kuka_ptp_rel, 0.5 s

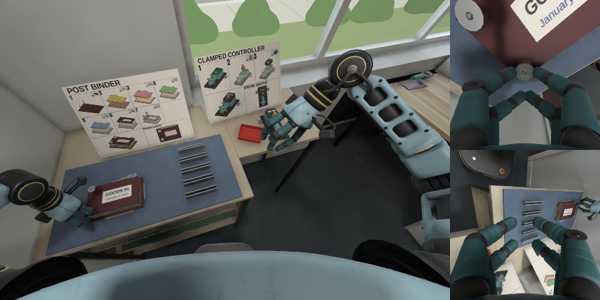R joints 45 53 -35 115 -77 96 124, 390 -145 275, -19 54 -82, -27 78 57, 19, tips 19 -18 131, 19 18 131, -19 18 131, -19 -18 131. L joints 13 106 -57 119 82 -50 86, 264 461 67, -8 4 -100, -45 -89 0, 19, tips 19 17 130, 19 -18 131, -19 -5 127, -19 7 127. Torso joints 823. Base. Camera 122 -2 652, 55 -3 -84, -5 -100 0

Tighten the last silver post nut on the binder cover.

R: PTP_REL {A1 -0.03, A2 0.05, A3 0.03, A4 0.02, A5 0.02, A6 -0.01, A7 -0.03}
R: GRIP(19.4)
L: PTP_REL {A1 -2.70, A2 0.59, A3 2.07, A4 -0.10, A5 -4.01, A6 4.57, A7 -57.40}
L: GRIP(4.4)
